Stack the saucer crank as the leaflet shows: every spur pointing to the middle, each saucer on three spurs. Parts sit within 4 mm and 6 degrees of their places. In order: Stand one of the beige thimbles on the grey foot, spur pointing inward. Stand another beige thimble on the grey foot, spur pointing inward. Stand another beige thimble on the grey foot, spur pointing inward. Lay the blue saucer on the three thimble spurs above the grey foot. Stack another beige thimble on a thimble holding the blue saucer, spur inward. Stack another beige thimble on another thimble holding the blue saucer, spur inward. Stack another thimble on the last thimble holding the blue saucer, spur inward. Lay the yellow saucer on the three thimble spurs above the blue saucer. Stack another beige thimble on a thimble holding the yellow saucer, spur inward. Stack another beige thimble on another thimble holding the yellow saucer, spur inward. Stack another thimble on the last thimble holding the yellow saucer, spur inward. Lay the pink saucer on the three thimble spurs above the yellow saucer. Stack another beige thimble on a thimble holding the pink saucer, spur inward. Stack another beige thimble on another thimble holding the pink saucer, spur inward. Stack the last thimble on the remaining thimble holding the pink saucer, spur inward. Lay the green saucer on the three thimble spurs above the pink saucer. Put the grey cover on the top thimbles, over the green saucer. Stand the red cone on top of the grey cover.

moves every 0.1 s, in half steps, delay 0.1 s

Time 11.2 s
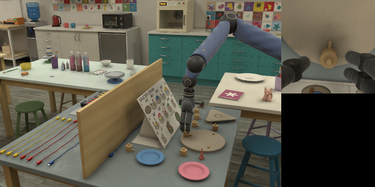C520 R562677606498600499466499406056t500460677i515538678m485538678e633547679

R533468578500490500500e561478554
R540480601500488500500e571488569
R545488614502488499500e576492570
R545492619502488499500e580496569
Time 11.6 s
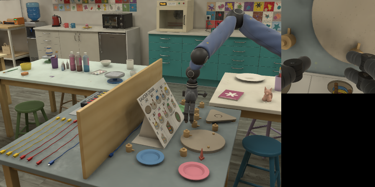C520 R570673627498600499473499404056t500460677i515538678m485539678e648543692

R546494616501486497500e582500565
R546492616502486499500e582502560
R546492616502488499500e582500556
R547492618502488499500e585500552
